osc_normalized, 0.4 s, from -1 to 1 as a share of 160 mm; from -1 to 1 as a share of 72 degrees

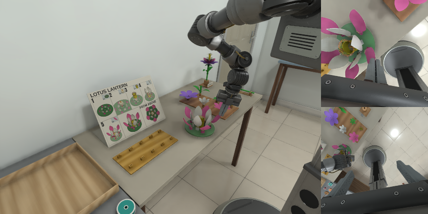R 341 -157 613, 0 0 -100, -20 -98 0, 110. L 359 124 113, 11 16 -98, -54 -82 -20, 1. Base. Camera -318 726 623, 82 -31 -49, -35 -94 0

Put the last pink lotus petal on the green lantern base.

[0.000, 0.000, 0.000, 0.000, 0.000, 0.000, -1.00, -0.001, -0.004, -0.002, 0.000, 0.000, 0.000, 0.99, 0.000, 0.000, 0.000]
